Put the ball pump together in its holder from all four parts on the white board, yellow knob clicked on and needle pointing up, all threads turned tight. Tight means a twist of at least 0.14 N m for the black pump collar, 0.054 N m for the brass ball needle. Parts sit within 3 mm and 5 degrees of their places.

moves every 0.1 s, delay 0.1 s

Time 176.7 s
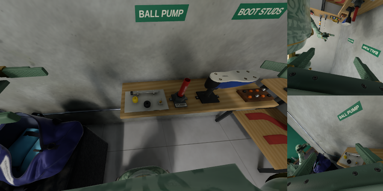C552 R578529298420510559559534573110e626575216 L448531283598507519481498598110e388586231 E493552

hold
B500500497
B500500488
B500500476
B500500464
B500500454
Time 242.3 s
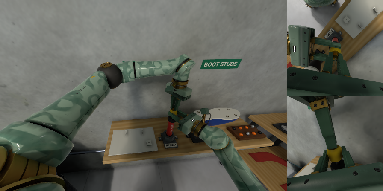C531 R541578349442504582582500558035e585594235 L544573347500600500453500588013e473524333 E535531

L501500500500557499500
L501500500500557499500
L500500500500557499500
L500500500500557499500
L500500500500557500500
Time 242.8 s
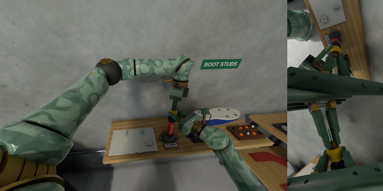C531 R541579349442504582582500558035e585594235 L544573347500600500553500585013e473521332 E535531

L500500500500557500500
L500500500500557499500
L500500500500557499500
L500500500500555500500
L501500500500546500500
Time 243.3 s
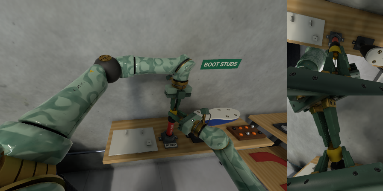C531 R541579349442504582582500558035e585594235 L544574347500600500600500498013e473518332 E535531

L500500500500535500513
L500500500500520500500
hold
hold
hold
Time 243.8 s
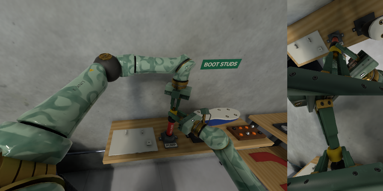C531 R541579349442504582582500558035e585594235 L544574347500600500585500447015e473517331 E535531

hold
L500499499500497500500
L500500499500485500500
L499500499500471500500
L499499500500457500500
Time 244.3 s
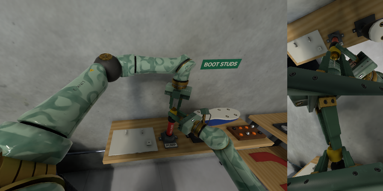C531 R541579349442504581582500558035e585594235 L544574347500600500589500455026e473517331 E535531

L500499500500448500500
L500500500500444501500
L500500499500443501500
L500499499501443501500e500508502
L499499499501443500500
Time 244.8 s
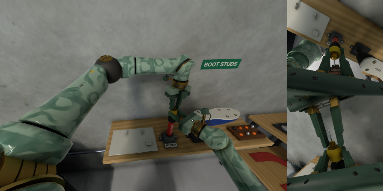C531 R541579349442504581582500558035e585594235 L544574347500600500594500534026e473519332 E535531

L499500500500443500500
L499500500500443500500
L500499500500443501500
L500499499500443501500
L500500499500443501500
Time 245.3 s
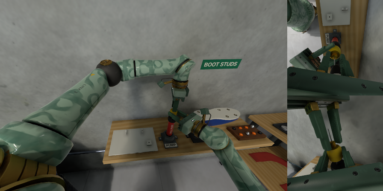C531 R541579349442504581582500558035e585594235 L544574347500600500508500600026e473522333 E535531

L500500500501443500500
L499499500501443500500
L499499499500443501500
L500500499500443501500
L500500499500443501500
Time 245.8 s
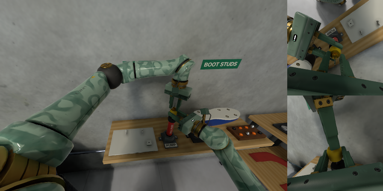C531 R541579349442504581582500558035e585594235 L544574347500600500418500557026e473525333 E535531

L500500499500443501500
L500499500501443501500
L500499500501443500500e500510501
L499500499500444500500
L499500499500451501500
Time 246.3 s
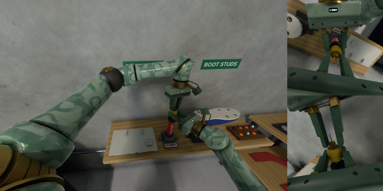C531 R541579349442504581582500558035e585594235 L544574347500600500409500458026e473529334 E535531

L500500499500462501500
L500499500500478500500
L500499500500492500500
hold
L500500499500500500474
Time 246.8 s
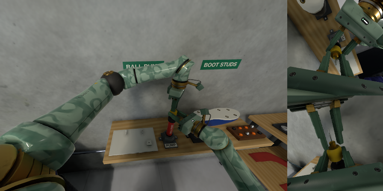C531 R541579350442504582582500558035e585594235 L544574347500600500447500415026e474532334 E535531

hold
hold
hold
hold
hold
L500499500501512500500
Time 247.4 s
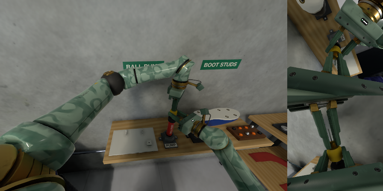C531 R542579350442504582582500558035e585594235 L544574347500600500447500415013e474532334 E535531

L500499500501526500500
L500499500500539499500
L500499500500548499500
L500499500500552499500
L500499500500554499500
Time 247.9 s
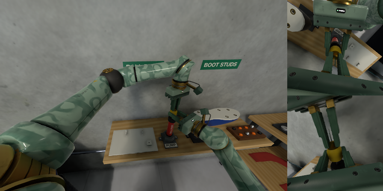C531 R542579350442504582582500558035e585594235 L544574347500600500408500462013e473530334 E535531

L500499500500554499500
L500499500500554499500
L500499500500554499500e500498500
L500499500500553499500
L500499500500553499500
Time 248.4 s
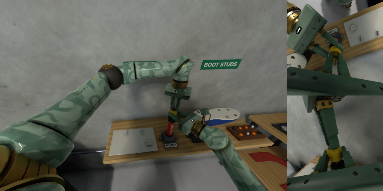C531 R541579350442504582582500558035e585594235 L544574347500600500417500556013e473526334 E535531

L500499500500554499500
L500499500500554499500
L501499500500554499500
L501499500500554499500
L500499500500554499500
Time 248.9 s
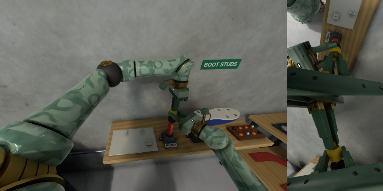C531 R542579350442504582582500558035e585594235 L544574347500600500500500600013e473523333 E535531

L500499500500553499500
L500499500500553499500
L501499500500554499500
L501499500500554500500
L500499499500554500500
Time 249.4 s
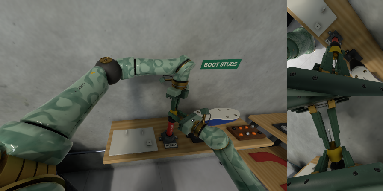C531 R542579350442504582582500558035e585594235 L544574347500600500583500555013e473520332 E535531

L500499499500554499500
L500499500500553499500
L500499500500552500500
L500499500500544500500
L500499500500533500513
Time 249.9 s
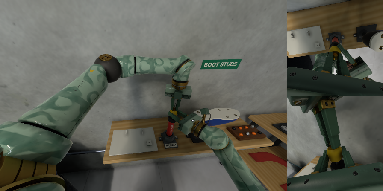C531 R541579350442504582582500558035e585594235 L544574347500600500593500464013e473518332 E535531

L500499500500518500500
hold
L500500499500501500500
L500500499500498500500
L500499499500487500500
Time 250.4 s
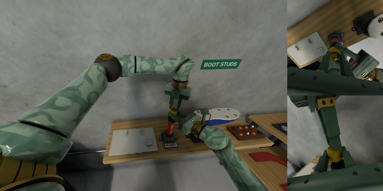C531 R541579349442504581582500558035e585594235 L544574347500600500583500444026e473517331 E535531

L500499499500473500500
L499500499500459501500
L499500500500448501500
L500499500500444500500
L500499500500443500500e499506502
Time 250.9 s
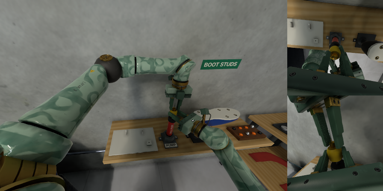C531 R541579349442504581582500558035e585594235 L544574347500600500600500507026e473518331 E535531

L499500499500443501500
L499500499501443501500
L500500500501443500500
L500500500500443500500
L500499500500443500500
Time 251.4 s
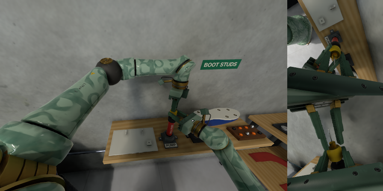C531 R541579350442504582582500558035e585594235 L544574347500600500554500584026e473521332 E535531

L500499499500443501500
L499500499500443501500e500509502
L499500499500443500500
L499499500501443500500
L500499500501443501500
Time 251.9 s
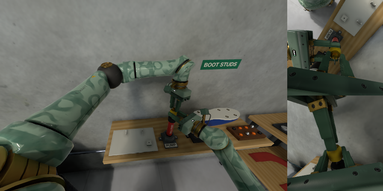C531 R541579350442504581582500558035e585594235 L544574347500600500445500584026e473524333 E535531

L500500499500443501500
L500500499500443501500
L499500499500443501500
L500499500500443500500
L500500500500443500500
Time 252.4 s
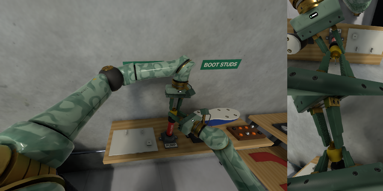C531 R541579350442504581582500558035e585594235 L544574347500600500400500495026e473527334 E535531

L500500499500445501500
L500499499500453501500
L500500499500464501500
L499500500501480500500
L499499500500493500500
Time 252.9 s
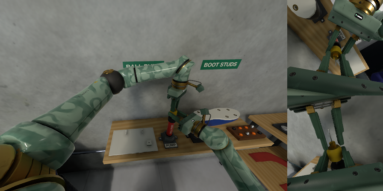C531 R541579350442504582582500558035e585594235 L544574347500600500436500423026e474531334 E535531

hold
L500500499500500500474
L500500499
hold
hold
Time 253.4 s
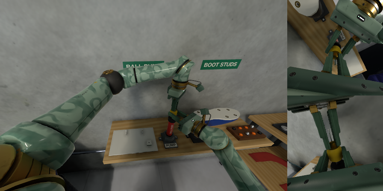C531 R542579350442504582582500558035e585594235 L544574347500600500438500421013e473531334 E535531

hold
hold
L500499500500513500500e501501500
L500499500500528500500
L500499500500541499500
L500499500500550499500
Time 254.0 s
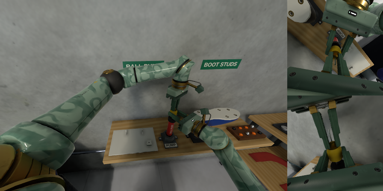C531 R541579350442504582582500558035e585594235 L544574347500600500424500435013e473531334 E535531

L500499500500556499500
L500499500500557499500
L500499500500557499500
L500499500500556499500
L500499500500556499500
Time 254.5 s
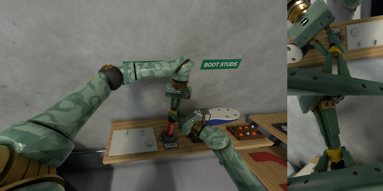C531 R541579350442504582582500558035e585594235 L544574347500600500407500537013e473526334 E535531

L500499500500557499500
L500499500500557499500
L500499500500557499500
L500499500500557499500
L500499500500557499500
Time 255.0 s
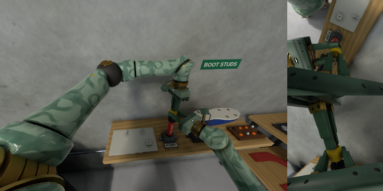C531 R541579350442504582582500558035e585594235 L544574347500600500484500599013e473523333 E535531

L500499500500557499500
L500499500500557499500
L500499500500556500500
L500499500500557500500
L500499500500557499500
